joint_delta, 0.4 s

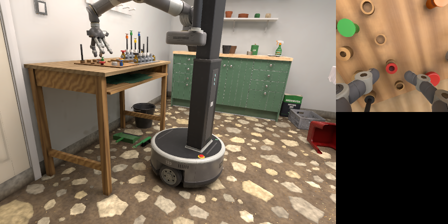R joints -68 73 -69 77 41 93 159, 601 350 914, -7 1 -100, -98 18 7, 46, tips 0 -36 176, 30 123 159, 0 33 178, -30 123 159. Torso joints 802. Base. Camera -606 1357 999, 48 -81 -32, -85 -52 5

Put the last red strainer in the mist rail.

R501510505499512491502488t500508498i500500499m500488497r500500500 B500500500
